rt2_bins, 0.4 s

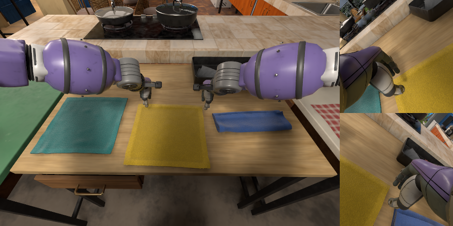R 601 -144 874, 0 0 -100, 100 -5 0, 32, tips 15 23 124, 21 71 125, 4 70 125, -13 71 121. L 616 96 875, -1 0 -100, -100 4 1, 32, tips 15 -23 124, 21 -70 125, 4 -71 125, -13 -71 122. Base. Head 0 49. Camera 166 1 1305, 66 0 -75, 0 -100 0

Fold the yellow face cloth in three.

0 128 128 128 128 128 128 169 128 128 128 128 128 128 128 128 128 128 128 128 128 128 128 128 128 128 169 128 128 128 128 128 128 128 128 128 128 128 128 126 146 127 128 128
